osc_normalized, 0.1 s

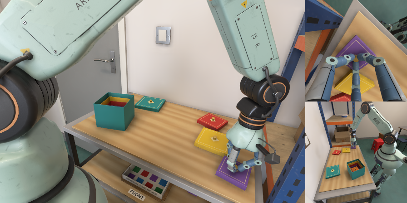R 247 -425 43, 0 0 -100, 7 100 0, 9, tips 0 -13 146, 11 5 146, -11 6 146. Base. Camera -174 -293 417, 86 28 -43, 32 -95 3

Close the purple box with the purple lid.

[0.001, 0.000, 0.004, 0.000, 0.000, 0.000, 1.00, 0.000, 0.000, 0.000, 0.000, 0.000, 0.000, 0.000, 0.000, 0.000, 0.000, 0.000, 0.000]
